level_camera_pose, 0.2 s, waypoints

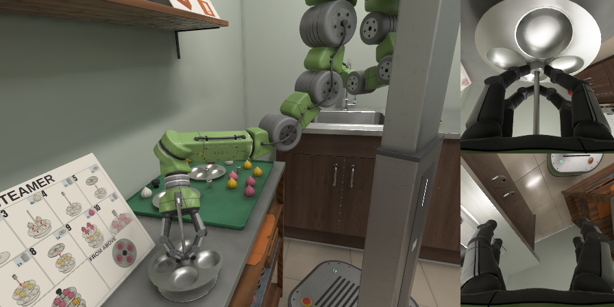R 437 278 1452, 0 100 0, -73 0 -69, 126, tips 18 -74 147, 18 74 147, -18 74 147, -18 -74 147. L -122 415 509, 12 80 -59, 98 -1 19, 17, tips 19 16 146, 18 -17 146, -18 -5 142, -18 5 142. Base. Camera 490, -2 33 94, 100 5 0
R609569613500600500427500431126t500500500i500500500m500500500r500500500 L470604377512580441598499519017t500500500i500500500m500500500r500500500 B500500500

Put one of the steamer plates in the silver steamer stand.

L470606377511580441598500519003t500479490i500532484m500518490r500483491
